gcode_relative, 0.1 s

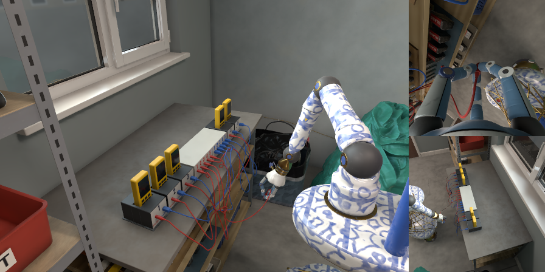R 397 -222 593, 37 14 -92, -93 -3 -38, 5, tips 0 -9 145, 10 6 146, -9 5 146. Base. Camera 133 868 1501, 42 -78 -47, -89 -46 -4

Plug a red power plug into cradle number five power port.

G91 G1 X-0.2 Y-5.4 Z7.0 A-2.3 B-1.1 C1.3 S34.6
